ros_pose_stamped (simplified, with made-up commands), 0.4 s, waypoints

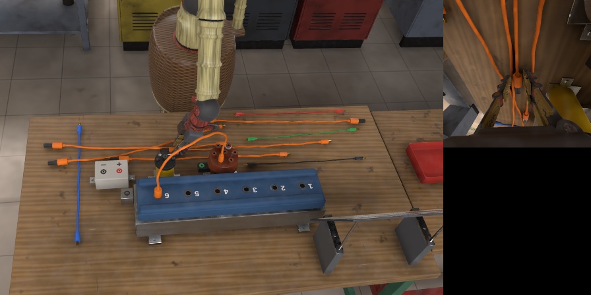R 508 -137 850, -20 -28 -94, 98 -3 -20, 30. Base. Camera 1589 -351 2262, -59 21 -78, 20 97 11
pose: {position: {x: 0.5076, y: -0.1370, z: 0.8501}, orientation: {x: 0.698, y: 0.694, z: -0.172, w: 0.028}}
gripper: {position: 0.0298}
base: {forward: 0.0000, left: 0.0000, turn_left: 0.000}

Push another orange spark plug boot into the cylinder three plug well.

pose: {position: {x: 0.5071, y: -0.1369, z: 0.8487}, orientation: {x: 0.701, y: 0.691, z: -0.172, w: 0.027}}
gripper: {position: 0.0000}
base: {forward: -0.0008, left: 0.0005, turn_left: 0.000}
